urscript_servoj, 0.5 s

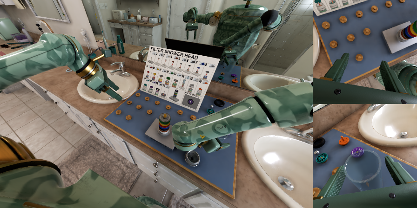R joints 114 -7 -132 107 -153 126 118, 467 -112 83, 59 -64 -50, -74 -67 -1, 80. L joints -14 87 37 130 124 -88 -156, 408 333 207, 35 -32 -88, -66 -75 1, 64. Torso joints 295. Base. Camera 157 34 493, 64 29 -71, 42 -91 0
servoj([1.9840, -0.1283, -2.3074, 1.8743, -2.6740, 2.2001, 2.0679]) # right
rq_move(69) # right
servoj([-0.2516, 1.5240, 0.6450, 2.2692, 2.1579, -1.5278, -2.7239]) # left
rq_move(107) # left
set_torso([0.295])
set_base([0.000, 0.000, 0.0000])

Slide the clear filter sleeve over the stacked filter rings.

servoj([1.9898, 0.0878, -2.1886, 2.0118, -2.6672, 2.0034, 1.9954]) # right
